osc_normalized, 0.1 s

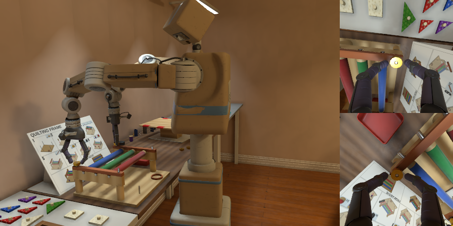R 454 -80 154, 0 0 -100, -53 85 0, 37, tips 0 -27 146, 0 27 146. L 498 217 155, 0 0 -100, 100 0 0, 36, tips 0 27 146, 0 -26 146. Base. Camera -154 1195 548, 24 -95 -18, -97 -24 -3

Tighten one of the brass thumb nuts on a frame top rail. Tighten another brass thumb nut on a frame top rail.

[-0.001, -0.003, -0.001, -0.010, -0.005, 0.359, 0.40, 0.000, 0.000, 0.000, 0.000, 0.000, 0.000, 0.001, 0.003, -0.003, 0.001, -0.003, 0.356, 0.44, 0.000, 0.000, 0.000, 0.000, 0.000, 0.000, 0.000, 0.000, 0.000]
